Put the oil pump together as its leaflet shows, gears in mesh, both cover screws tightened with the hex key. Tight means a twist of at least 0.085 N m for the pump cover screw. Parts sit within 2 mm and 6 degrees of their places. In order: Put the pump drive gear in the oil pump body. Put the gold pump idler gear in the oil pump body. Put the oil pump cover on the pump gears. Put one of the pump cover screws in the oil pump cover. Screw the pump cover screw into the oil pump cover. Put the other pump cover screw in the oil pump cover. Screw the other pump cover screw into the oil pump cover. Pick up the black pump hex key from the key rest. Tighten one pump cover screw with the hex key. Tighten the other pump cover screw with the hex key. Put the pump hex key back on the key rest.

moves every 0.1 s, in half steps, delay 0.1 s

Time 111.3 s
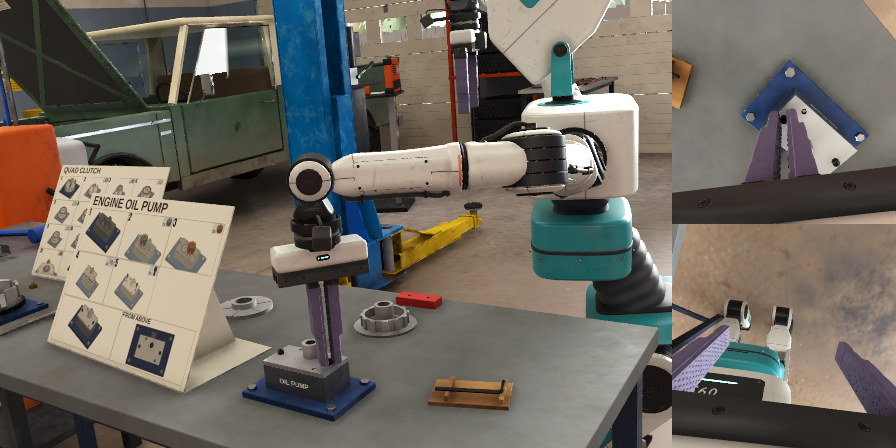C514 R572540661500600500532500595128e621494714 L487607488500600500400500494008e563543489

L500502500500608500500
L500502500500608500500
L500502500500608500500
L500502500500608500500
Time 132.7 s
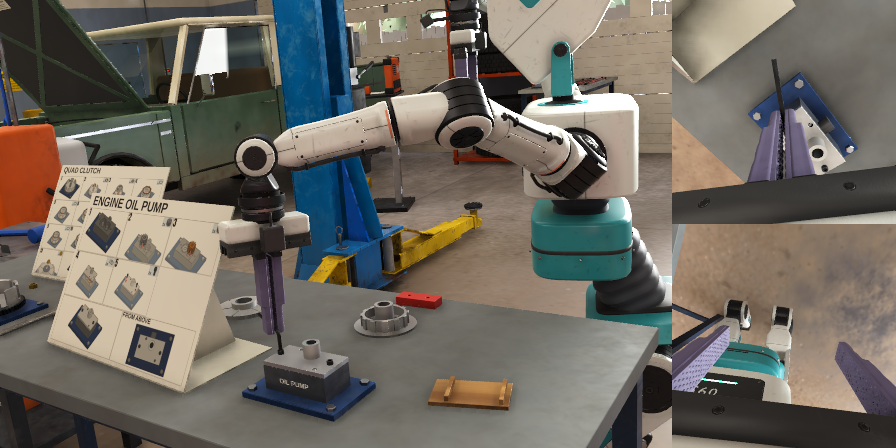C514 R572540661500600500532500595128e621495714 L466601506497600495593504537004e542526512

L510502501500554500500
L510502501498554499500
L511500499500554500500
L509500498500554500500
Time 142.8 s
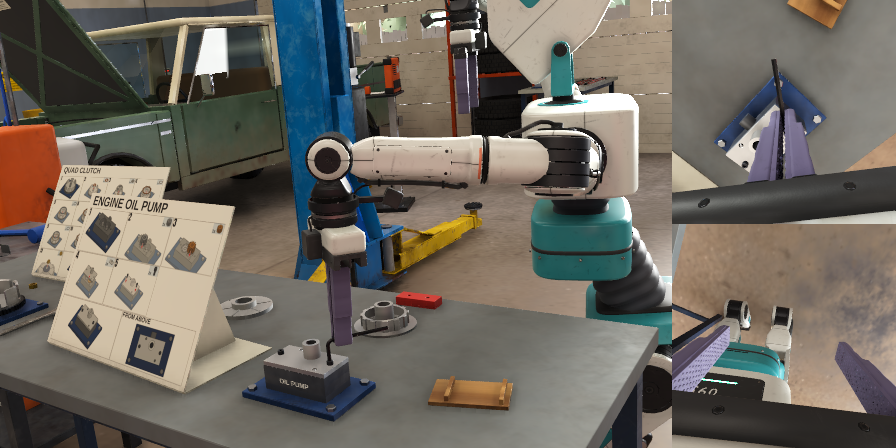C514 R572540661500600500532500595128e621495714 L492601490496600501530502405004e570542486

L498486499500498500500
L502474499498486499500
L509468498497470497500
L531474494493446494500
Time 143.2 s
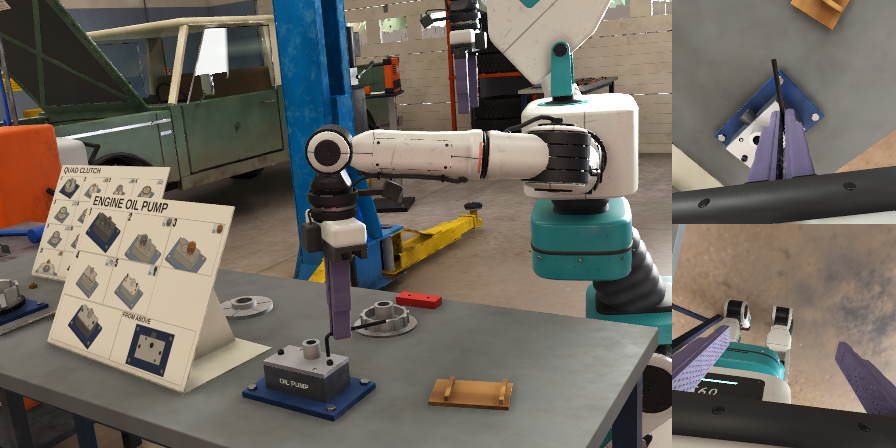C514 R572540661500600500532500595128e621495714 L492598489496600500535501406004e570540487

L555488489490424491500
L567500486491416489500
L570508487493416488500
L572512490496416486500
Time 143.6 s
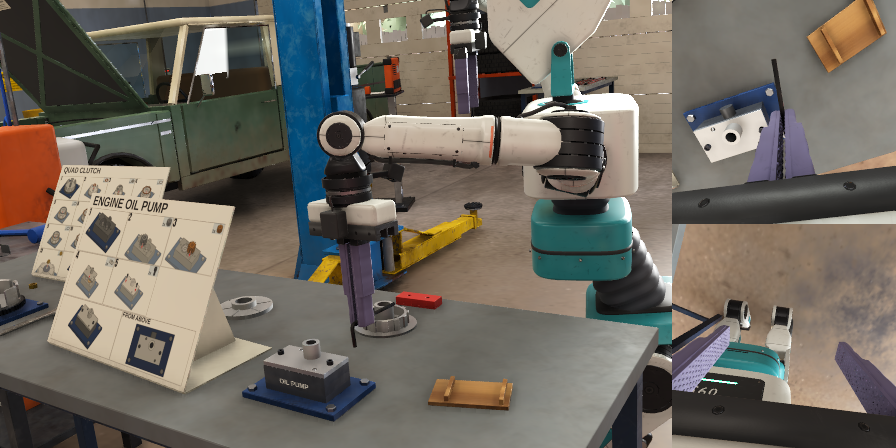C514 R572540661500600500532500595128e621495714 L502594487503600493577494436004e575536486

L572512490498414485500
L569512491500414485500
L569512491501416484500
L567512492503416484500
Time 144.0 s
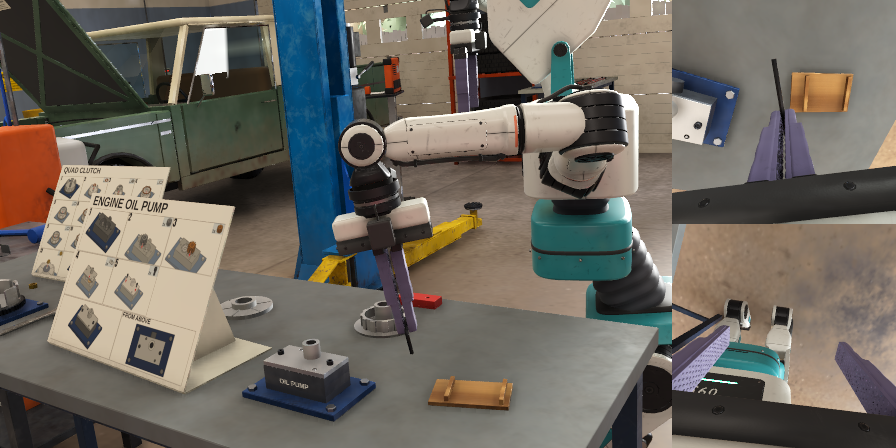C514 R572540661500600500532500595128e621495714 L518597485516599498599484496004e582530486

L565512492506416487500
L562514493508416488500
L560518494510416488500
L554528495511416491500
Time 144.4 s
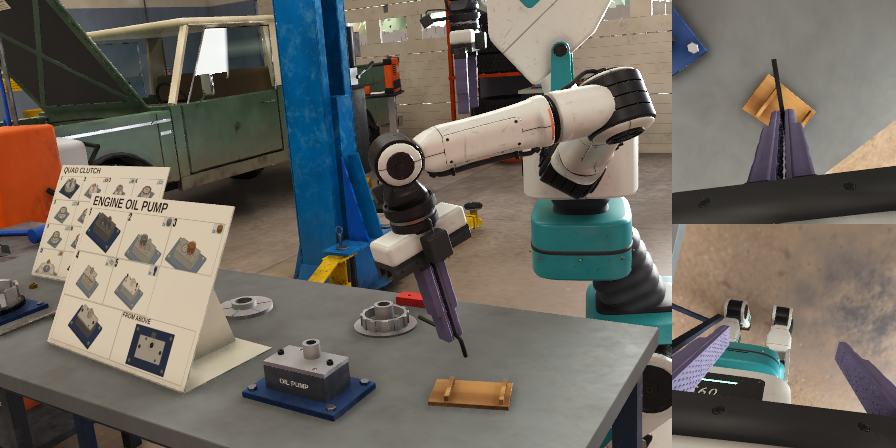C514 R572540661500600500532500595128e621495714 L532600483523596515579473555004e590525487

L543536494510420493500e543496502
L528538496508440494500e530504498
L513536499505464497500
L504522501502484499500
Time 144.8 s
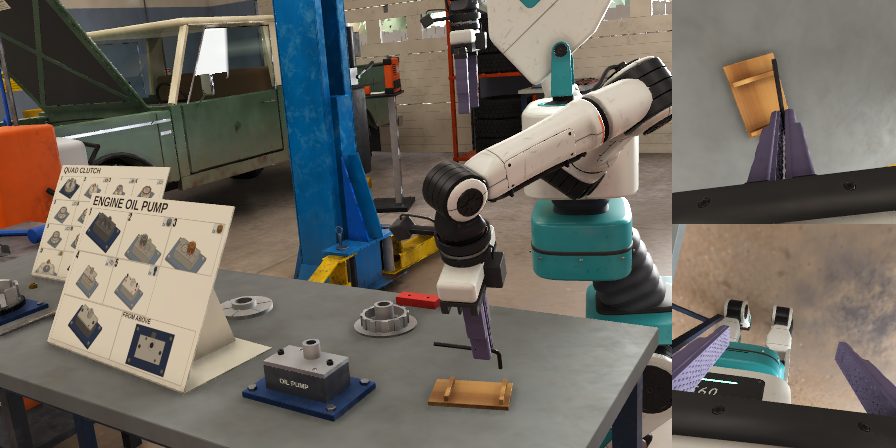C514 R572540661500600500532500595128e621495714 L542607482514593534535463586004e599524488

hold
hold
L500506500
L501512498498500501500
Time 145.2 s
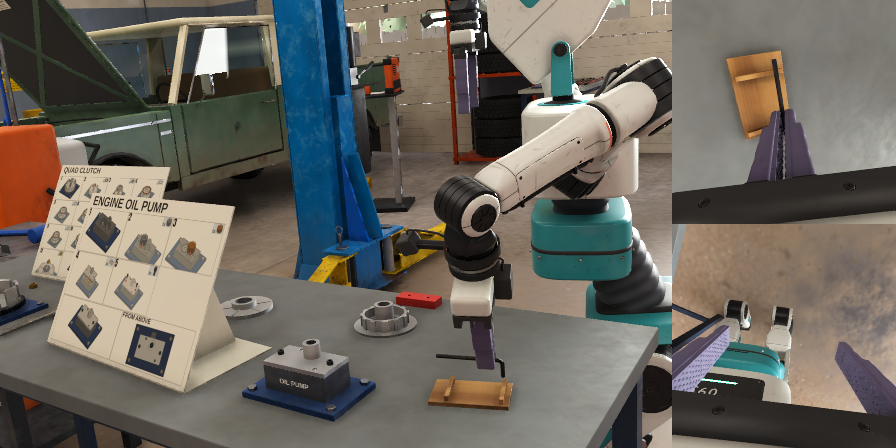C514 R572540661500600500532500595128e621494714 L543610482512593536528462588004e599524487

L500512494493498502500
L497508489486498504500
L496508486484500506500
L496512486484502506500
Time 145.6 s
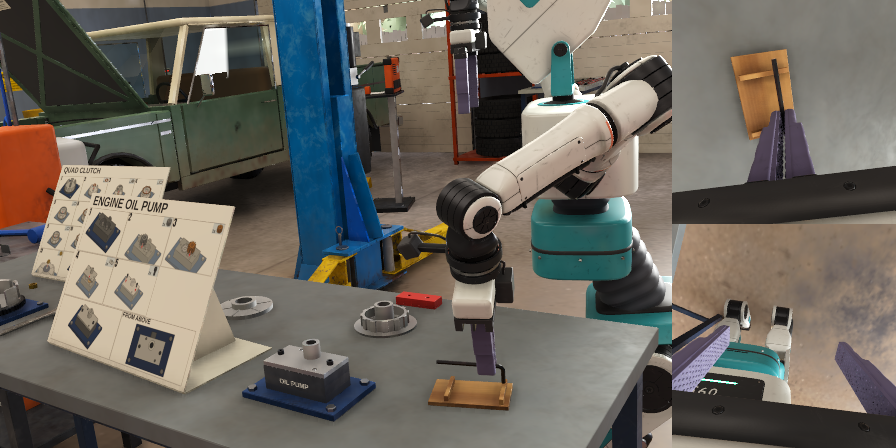C514 R572540661500600500532500595128e621494714 L542612481510594531528467590004e600523488

L496514486484500506500
L497514489482500505500
L499514489482500505500
L498514491484500506500
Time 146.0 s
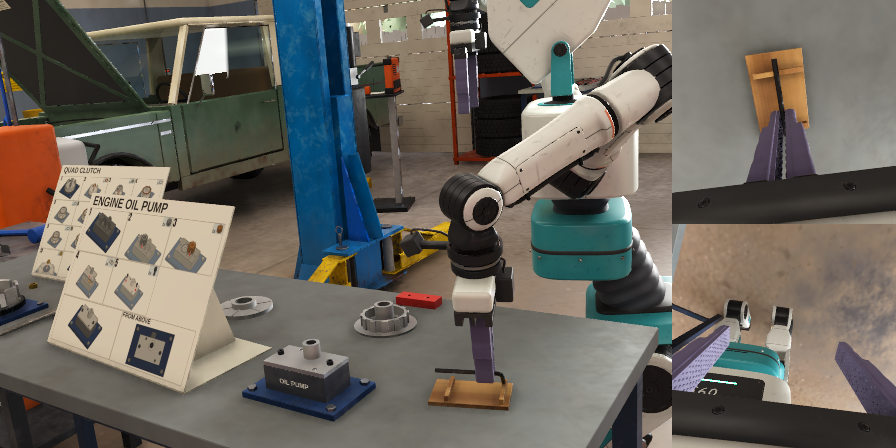C514 R572540661500600500532500595128e621494714 L541614478506598519529480593005e602520490

L498514491484500504500
L498514493484500504500
L497512495484500506500
L499512498486500506517
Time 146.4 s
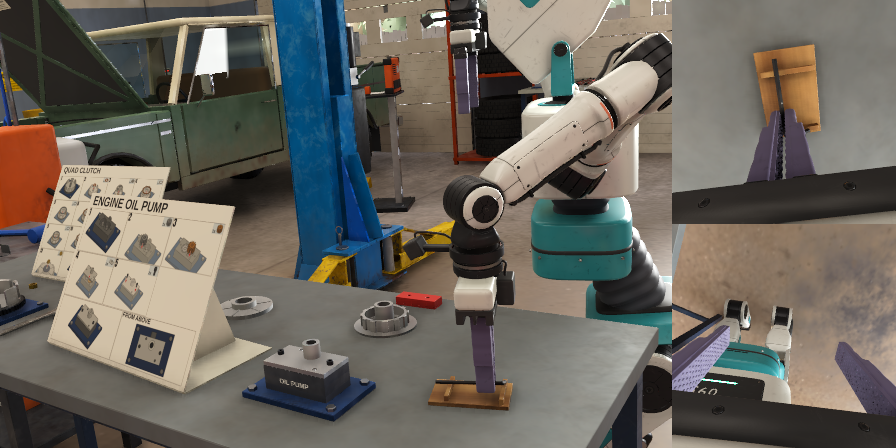C514 R572540661500600500532500595128e621494714 L541618476502600505530494595005e603515493

L498510499
hold
hold
hold
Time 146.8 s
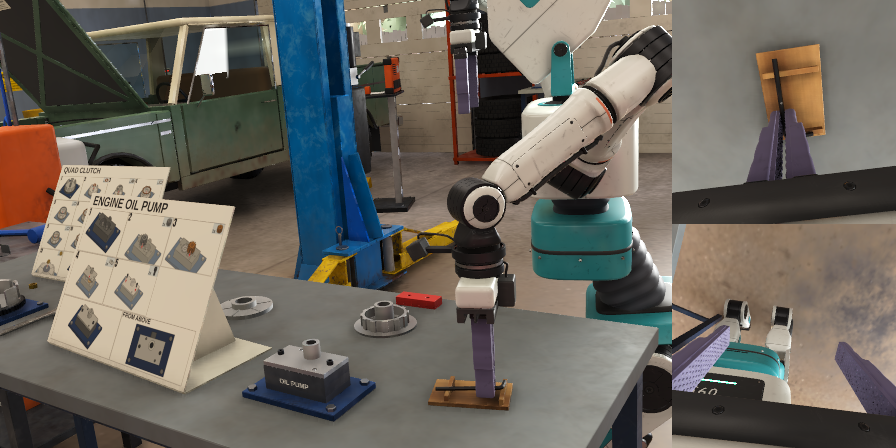C514 R572540661500600500532500595128e621494714 L541619476500600501530499595015e603515493

hold
hold
hold
L500482500e512498503
L500462500498500499528e519492507
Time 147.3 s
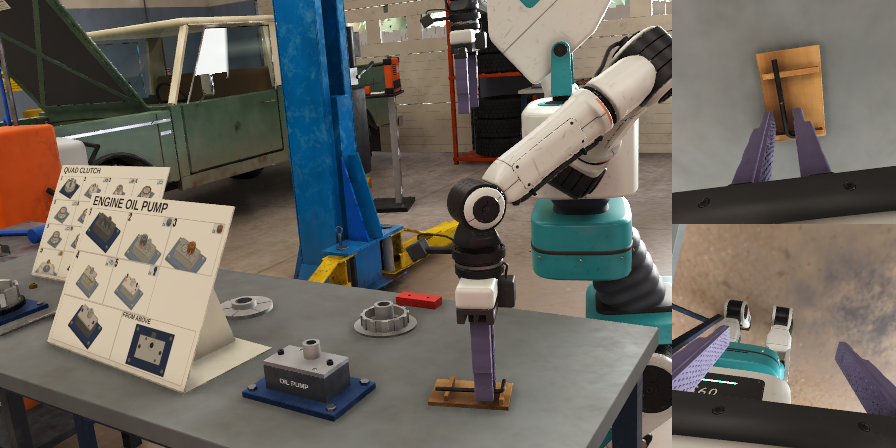C514 R572540661500600500532500595128e621494714 L541619476500600501530499595022e604515493

L502440501
L502424501500500500500
L500418500
L500422500
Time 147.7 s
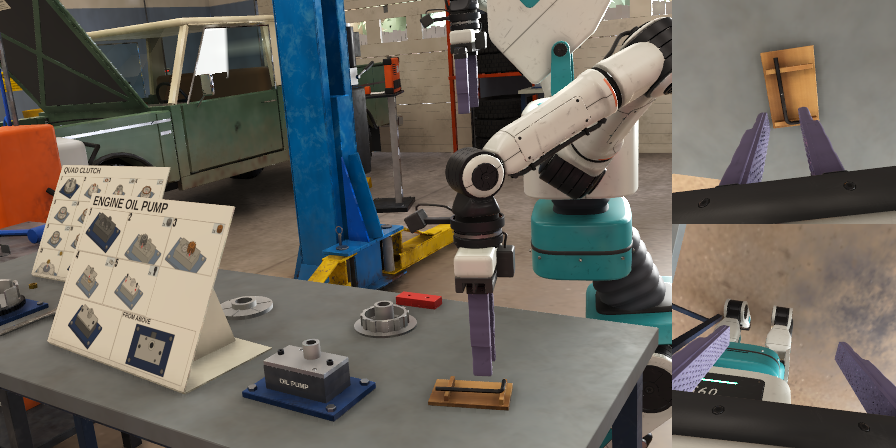C514 R572540661500600500532500595128e621494714 L541607476500600500530500595047e608511496

L500436500
L500454500
L500478500
hold
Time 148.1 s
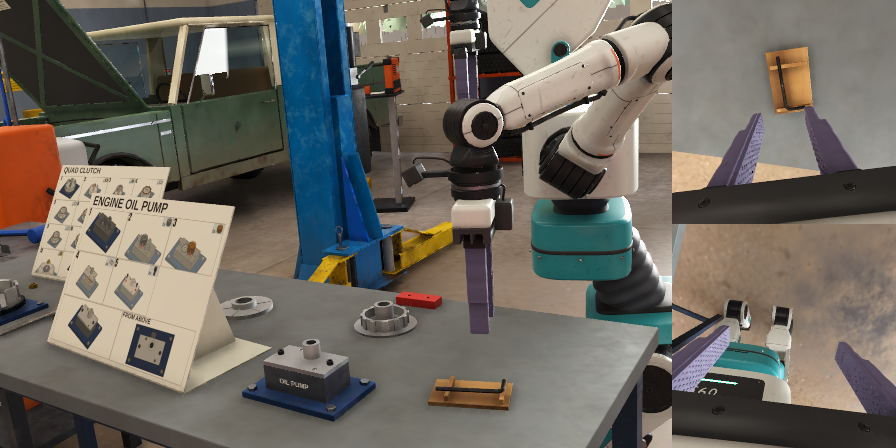C514 R572540661500600500532500595128e621494714 L541592476500600500530500595050e610507500

L498500499
hold
hold
hold
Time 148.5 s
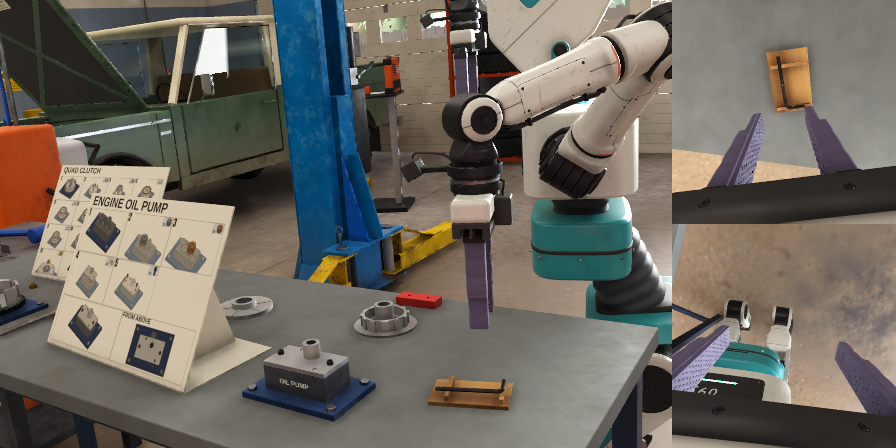C514 R572540661500600500532500595128e621494714 L541591476500600500530500595050e610507500

hold
hold
hold
hold
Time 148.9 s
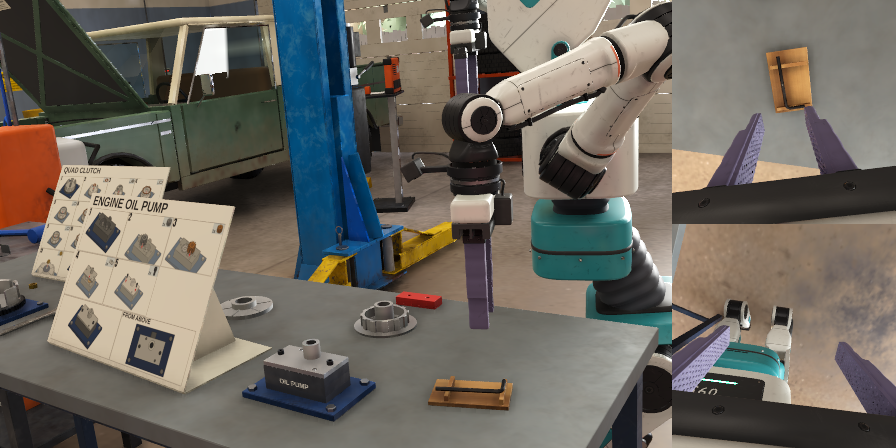C514 R572540661500600500532500595128e621494714 L541591476500600500530500595050e610507500

hold
hold
hold
hold
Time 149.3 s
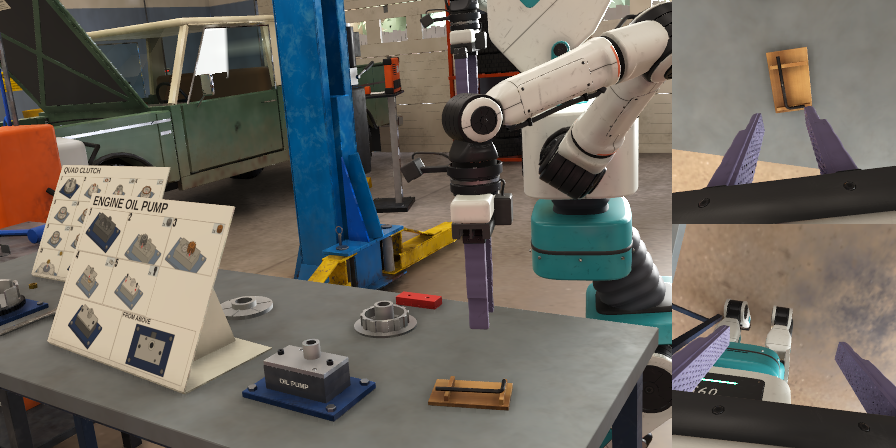C514 R572540661500600500532500595128e621494714 L541591476500600500530500595050e610507500

done
